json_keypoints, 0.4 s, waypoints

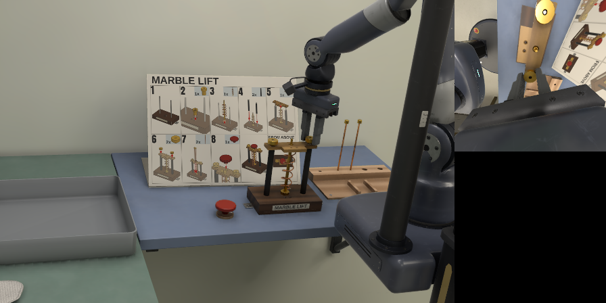R 347 169 185, 0 0 -100, 89 46 0, 25. Base. Camera -1137 889 805, 87 -30 -38, -29 -95 9
{"arm": {"points": [346.7, 169.1, 305.1, 326.6, 158.2, 185.1, 366.9, 179.1, 185.1]}, "base": [0.0, 0.0, 0.000]}

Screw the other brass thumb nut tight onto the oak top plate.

{"arm": {"points": [346.6, 169.1, 304.8, 327.3, 174.2, 184.8, 365.3, 163.0, 184.7]}, "base": [0.0, -0.2, 0.000]}
